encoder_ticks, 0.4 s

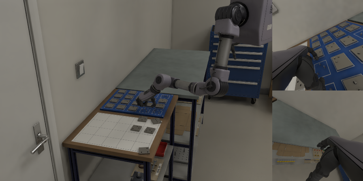R joints -41 69 129 16 -45 58, 363 -402 196, 0 0 -100, 100 0 0, 96, tips 15 -12 123, 26 105 124, 5 106 125, -16 106 122, -40 102 103. L joints -12 19 97 -3 -53 53, 414 416 42, 8 -13 -99, -77 -63 2, 38, tips 15 -10 115, 24 -82 116, 5 -44 74, -11 -40 66, -27 -38 59. Torso joints 653. Base. Camera -676 1475 809, 68 -61 -40, -68 -74 -2
1577,2836,3520,2226,1541,2704,96,15,-12,123,26,105,124,5,106,125,-16,106,122,-40,102,103,1906,2259,3154,2010,1440,2649,38,15,-10,115,24,-82,116,5,-44,74,-11,-40,66,-27,-38,59,653,0,0,2048

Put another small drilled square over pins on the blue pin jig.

1576,2837,3520,2224,1541,2705,96,15,-12,123,26,105,124,5,106,125,-16,106,122,-40,102,103,1810,2401,3149,2093,1528,2733,37,15,-10,115,24,-83,116,5,-44,74,-12,-40,65,-27,-38,59,653,0,0,2048
